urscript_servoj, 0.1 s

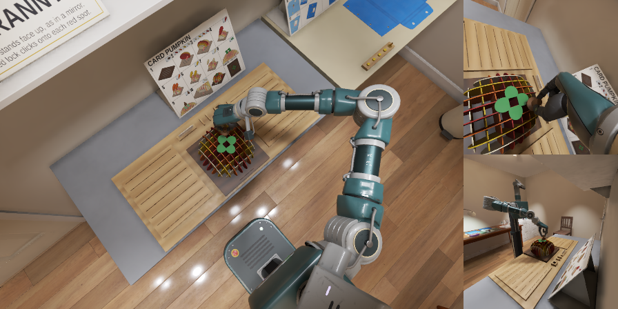R joints 102 59 -118 101 98 -35 -9, 559 -183 204, 0 0 -100, 70 72 0, 5, tips 15 31 124, 16 58 126, 7 44 65, -10 42 58, -21 41 52. Torso joints 766. Base. Camera 274 37 1082, 20 -19 -96, -65 -76 1
servoj([1.7858, 1.0268, -2.0525, 1.7684, 1.7123, -0.6155, -0.1507])
rq_move(241)
set_thumb([0.015, 0.031, 0.124])
set_index([0.016, 0.058, 0.126])
set_middle([0.007, 0.044, 0.065])
set_ring([-0.010, 0.042, 0.058])
set_little([-0.021, 0.041, 0.052])
set_torso([0.766])
set_base([0.000, 0.000, 0.0000])

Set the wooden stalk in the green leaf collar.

servoj([1.8686, 1.0437, -2.1355, 1.9000, 1.6102, -0.5924, 0.0104])
rq_move(255)
set_thumb([0.015, 0.039, 0.122])
set_index([0.017, 0.049, 0.123])
set_middle([0.006, 0.044, 0.066])
set_little([-0.021, 0.041, 0.053])
set_torso([0.760])
set_base([0.000, 0.000, -0.0002])
